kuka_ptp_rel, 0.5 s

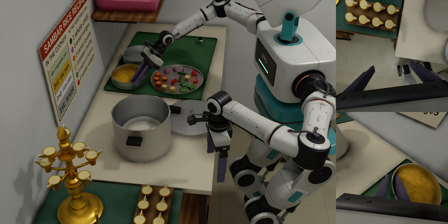R joints 85 72 -107 85 -82 25 -11, 604 -433 45, 65 21 -73, 31 -95 0, 24. L joints 106 63 -99 119 -81 92 -125, 390 275 158, 0 0 -100, 0 -100 0, 128. Torso joints 300. Base. Camera 684 1256 1190, -11 -78 -62, -99 16 -3

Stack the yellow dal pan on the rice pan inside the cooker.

R: PTP_REL {A1 -0.10, A2 -0.03, A3 0.06, A4 -0.09, A5 0.13, A6 -0.07, A7 -0.16}
R: GRIP(0.0)
